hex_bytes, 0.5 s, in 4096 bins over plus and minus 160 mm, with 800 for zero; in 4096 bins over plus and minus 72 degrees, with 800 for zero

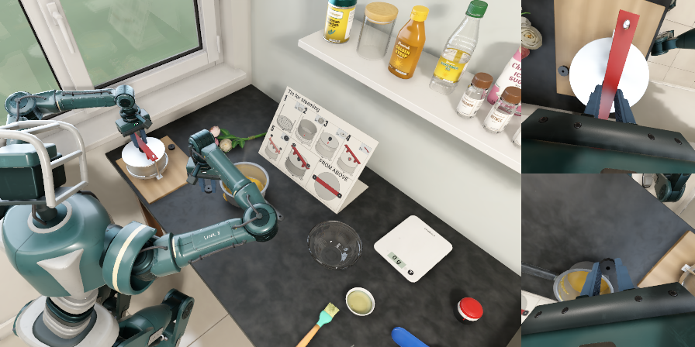R -165 944 778, 0 100 0, -99 0 12, 25. L -443 954 1006, 1 100 0, -77 1 -64, 23. Base. Camera 1091, 1 75 67, 100 -1 0

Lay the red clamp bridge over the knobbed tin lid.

800800800800800800FFF8097F5840800800800FF4800800800
